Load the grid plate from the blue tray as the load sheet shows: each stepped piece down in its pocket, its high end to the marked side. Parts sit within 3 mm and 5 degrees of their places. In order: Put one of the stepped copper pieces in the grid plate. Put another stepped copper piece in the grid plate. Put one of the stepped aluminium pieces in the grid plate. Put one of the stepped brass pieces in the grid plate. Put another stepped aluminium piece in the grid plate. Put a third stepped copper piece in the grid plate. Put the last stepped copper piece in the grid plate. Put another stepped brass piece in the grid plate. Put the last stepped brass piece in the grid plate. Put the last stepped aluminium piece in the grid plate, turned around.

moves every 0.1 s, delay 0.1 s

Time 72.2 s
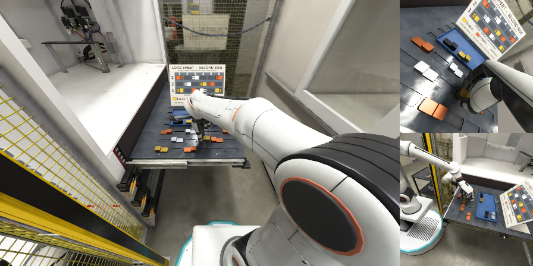C542 R502630388512599493501507600024t522544676i534589678m510589678r485561580l469560572e538534267 E500542

R500501500500499499500t502524493i498489497m499487495
R500504500
R500506500
R501505500
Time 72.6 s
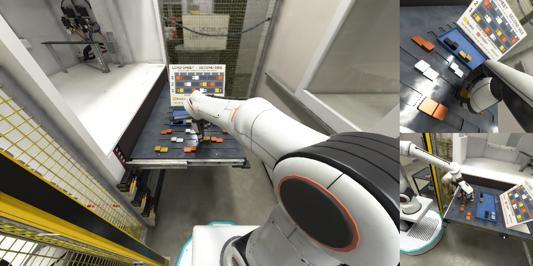C542 R502631388513599493500507600023t522544676i533589678m510589679r485561580l469560572e538535268 E500542

R499502500t501522493i499489497m499487494
R498500501t501521494i499490497
R499500500503500502500
R501501497506500504500t501520494i498491497m499488495
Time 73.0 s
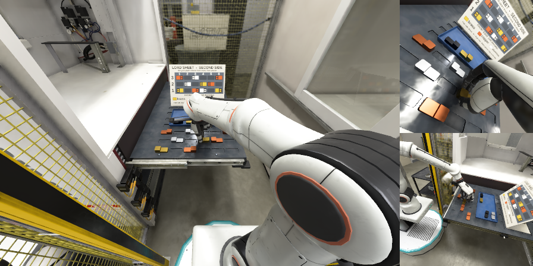C542 R501633389513599493500507600023t522544676i534589678m509589678r485561580l469560572e537535269 E500542

R504501496505500506500m499489495
R505501497503500507500t502520494
hold
Rt502521493m499488495
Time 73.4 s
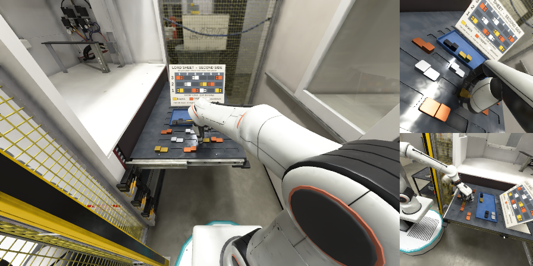C542 R502634388505600499499501600024t521543676i533589678m509589678r485561580l469560572e539534264 E500542

hold
Rt502522493i499491497
R501500499t501517495i499493498m500491496
Rt500506499i500498500m500497499
R501499499t500499500i500501500m500501500
Rt500499500i500501500m500501500
Rt500498500i500502500m500502500
R501499499500500501500t500498500i500502500m500502500
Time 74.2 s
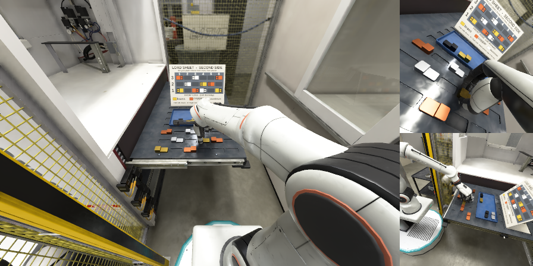C542 R502634388504600500499500600028t521542676i533591678m509591679r485561580l469560572e540534264 E500542

Rt500497500i500503500m500503500
R500495500t500498500
R500491500i500501500m500502499r500497504l500500503
R500483501r500497509l501497507
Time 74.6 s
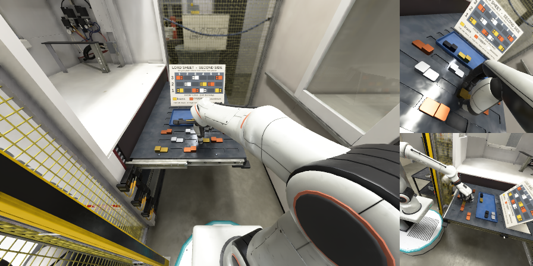C542 R502633388503600500499500600033t521539676i533594678m509594679r485560580l468560573e540534263 E500542

R500478505r501497509l502495506
R496475519500500501500i500501500r500499504l501497506
R491479533r500500503l500500504
R488487545500500501500r500500503l500501504
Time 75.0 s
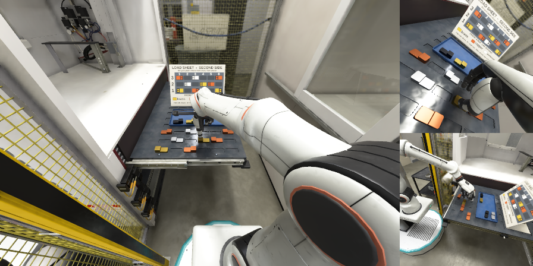C542 R500624394502600500500500600034t521539676i533594678m509594678r486557588l469555580e539534264 E500542

R486494550
R486498551500500502500r500500503
R487500551501500502500r500500503l501499501
R488503546l501499501
